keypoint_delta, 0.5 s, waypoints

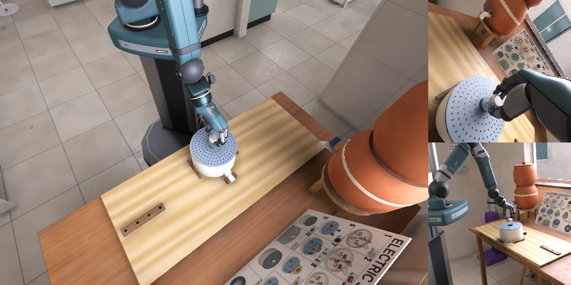R 10 584 372, -9 99 -9, 69 0 -73, 24, tips 15 26 124, 24 65 125, 7 66 125. Base. Camera 748, 1 86 52, 100 -2 0

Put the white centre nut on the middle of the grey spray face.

R501510499510501490490501511t502515496i499493498m500493498 B500500500
